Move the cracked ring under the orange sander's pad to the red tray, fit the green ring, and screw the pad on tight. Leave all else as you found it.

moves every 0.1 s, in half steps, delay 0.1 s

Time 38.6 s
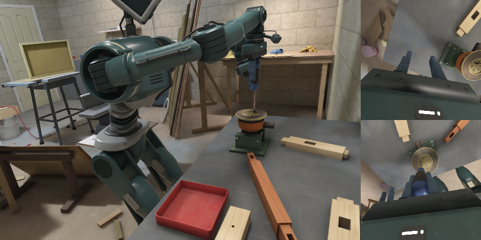C520 R570548475501600500453500412028e523509418 L582570524529595490468500405046e530520596

R499502501500382500500
R499502501500384500500
R499502501499392501500
R499502501499430501500
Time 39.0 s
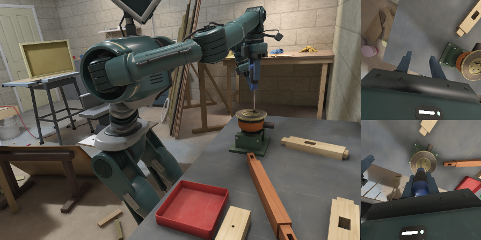C520 R570548475501600500523500403028e523509418 L582570524529595490468500405046e530520596

R499502501501472501500
R497502500501494501500
hold
R499502501
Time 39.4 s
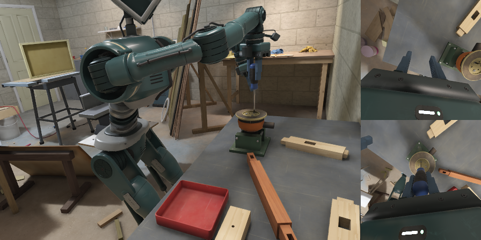C520 R570548475501600500544500410028e524510418 L582570524529595490468500405046e530520596

R500496500
R500488500500508503500
R500488500501548501500
R500494500500590500500
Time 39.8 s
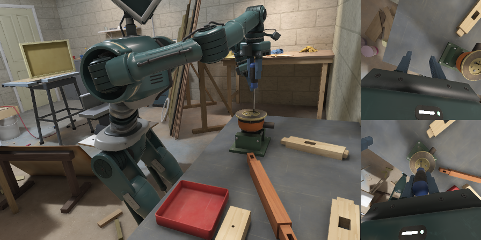C520 R570546475500600500532500405028e523509419 L582570524529595490468500405046e530520596

R501498499500612500500
R501500499500616500500
R501500499500616500500
R501500499500618500500
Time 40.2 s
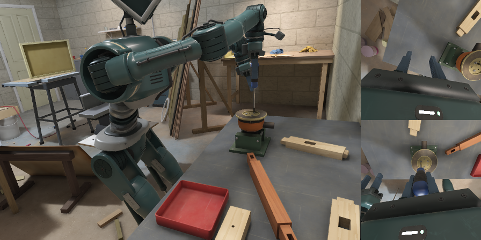C520 R570546475500600500453500412028e523508419 L582570524529595490468500405046e530520596

R501498499501618501500
R499500499501616501500
R499500499500616500500
R499500499500616500500
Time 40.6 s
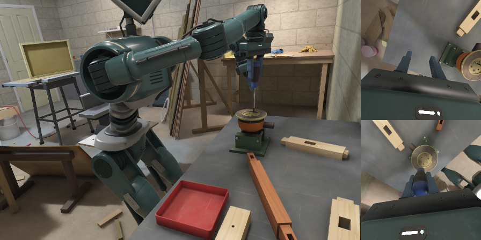C520 R570546475499600500406500466028e523507419 L582570524529595490468500405046e530520596

R499498499500618500500
R499500499500616500500
R499500499500616500500
R499500501500618500500
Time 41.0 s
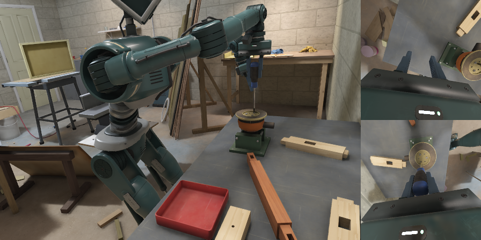C520 R570546474500600500417500555028e523506418 L582570524529595490468500405046e530520596

R499500501500618500500
R499500501500616500500
R500500500500616500500
R500498500501618501500
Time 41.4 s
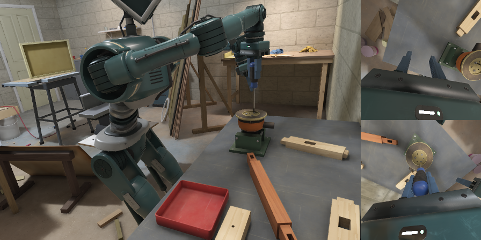C520 R569546475500600500486500599028e522504418 L582570524529595490468500405046e530520596

R499498501501616501500
R499500501500616500500
R499502501500616500500
R501502501500612500500e499502499
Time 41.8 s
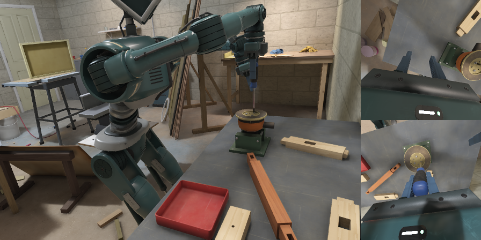C520 R569546475500600500555500583028e522503418 L582570524529595490468500405046e530520596

R500506500500586500500
R500512500501550501500
R500510500500482500500
R499506499499420501500
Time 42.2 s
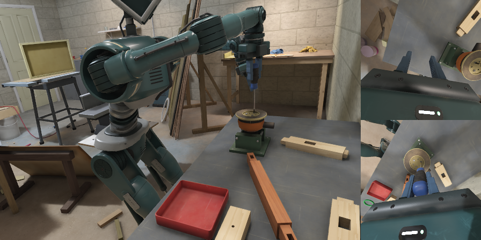C520 R569548475501600501585499552028e522503418 L582570524529595490468500405046e530520596

R499504499499388501500
R499504499499382501500
R499504499499382501500
R499504499499382501500
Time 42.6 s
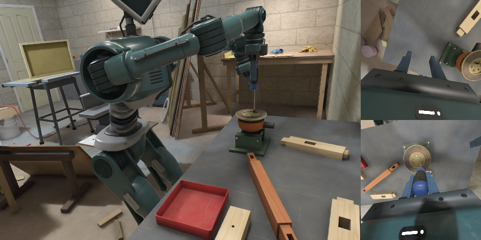C520 R570548475501600500522500597028e522505418 L582570524529595490468500405046e530520596

R500504497499380501500
R500504497499380501500
R500504497499382501500
R500504500499380501500
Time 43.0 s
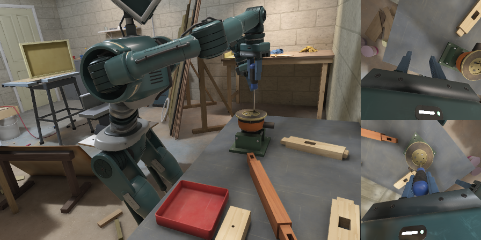C520 R570548475501600500451500587028e523506417 L582570524529595490468500405046e530520596

R500504500499380501500
R500502500499380501500
R500502500500380500500
R500502500500382500500
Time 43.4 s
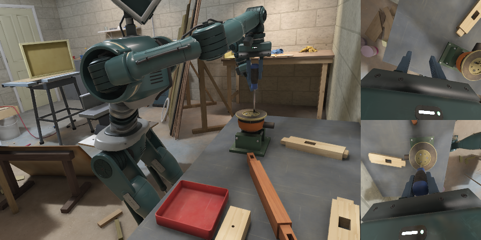C520 R570548475500600500401500511028e523508418 L582570524529595490468500405046e530520596

R500502500500382500500
R499502501499384501500
R499502501497384500500
R499502501500382500500
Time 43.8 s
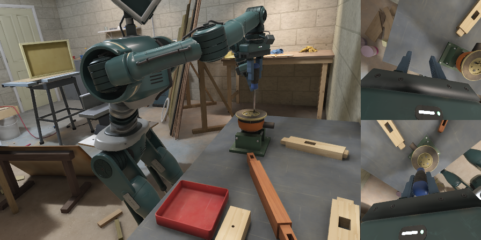C520 R570548475501600500419501442028e523508418 L582570524529595490468500405046e530520596

R499502501499382501500
R499502501499384501500
R499502501499384501500
R499502501500390500500
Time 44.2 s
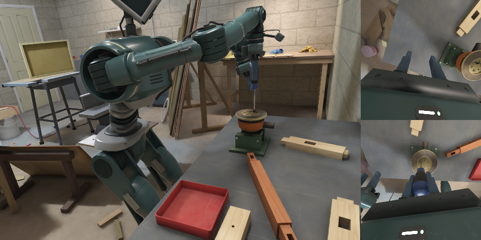C520 R570548475501600500489500401028e523509419 L582570524529595490468500405046e530520596

R499502501501428501500
hold
R499502501500496503500
hold
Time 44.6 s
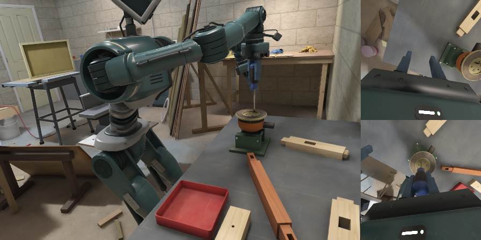C520 R570548475501600500530500405028e523509419 L582570524529595490468500405046e530520596

hold
R500496500
R500488500501508501500
R500488500501548501500
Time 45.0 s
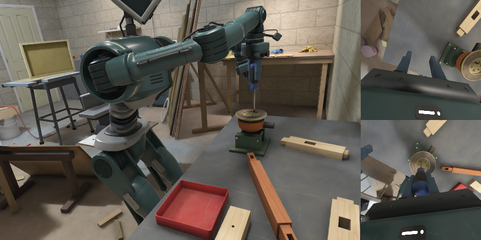C520 R570547475500600500530500405028e524509419 L582570524529595490468500405046e530520596

R500494500500590500500
R501500499500612500500
R501500499500616500500
R500498497501616501500
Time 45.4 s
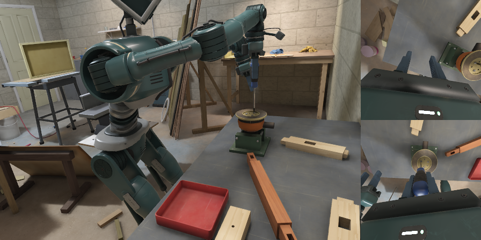C520 R570546475500600500469500405028e523508419 L582570524529595490468500405046e530520596

R500498497501616501500
R500500497500618500500
R499500499500618500500
R499500499500618500500
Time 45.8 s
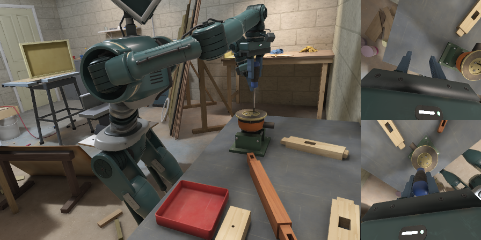C520 R570546475500600500405500470028e523507419 L582570524529595490468500405046e530520596

R499500499500616500500
R500500500500616500500
R500500500500618500500
R499500499500618500500
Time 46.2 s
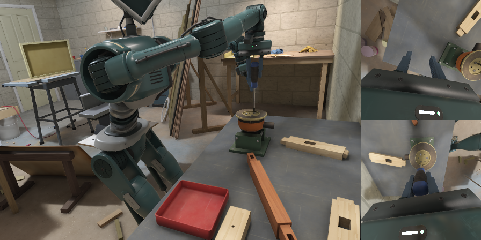C520 R570546475500600500409500541028e523506418 L582570524529595490468500405046e530520596

R497500500500616500500
R499498501501616501500
R499498501501616501500
R499500501500616500500
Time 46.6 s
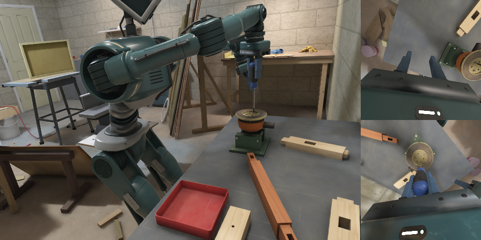C520 R569546475500600500470499595028e522504418 L582570524529595490468500405046e530520596

R500500500500616500500
R500500500500616500500
R500500500500618500500
R500500503500618500500
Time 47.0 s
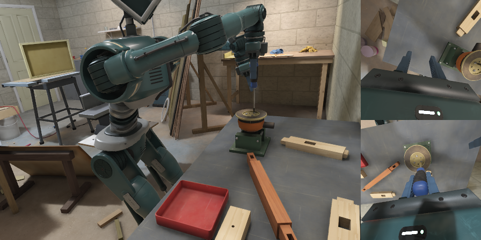C520 R569546475500600500550500587028e522503418 L582570524529595490468500405046e530520596

R500502503501610501500
R500508500501586501500
R500512500500550500500
R500508500500482500500
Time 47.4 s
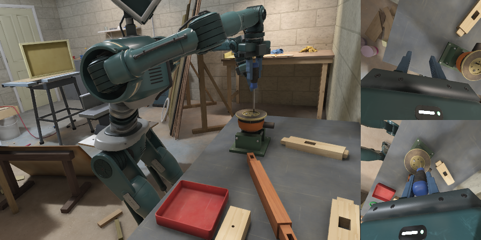C520 R570547475501600500595499533028e521501418 L582570524529595490468500405046e530520596

R499504499499420501500
R499504499499390501500
R499504499499382501500
R499504499499380501500
